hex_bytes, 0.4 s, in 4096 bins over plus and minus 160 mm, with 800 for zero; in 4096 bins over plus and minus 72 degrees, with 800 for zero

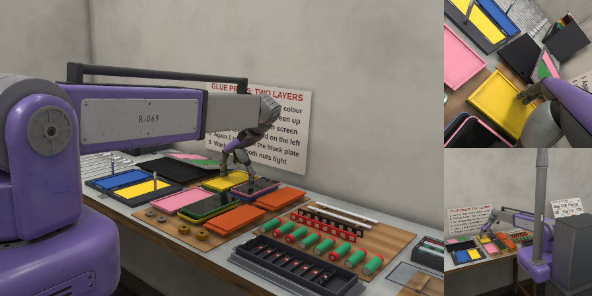R 53 393 1127, 13 99 2, -73 9 68, 88, tips 15 -5 122, 24 98 121, 6 99 123, -8 31 78, -18 32 70. Base. Camera 1237, 1 27 96, 100 -2 0

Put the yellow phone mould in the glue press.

7F88AD7F58008008000E0800800800800800800800800800800800800800800800800800800
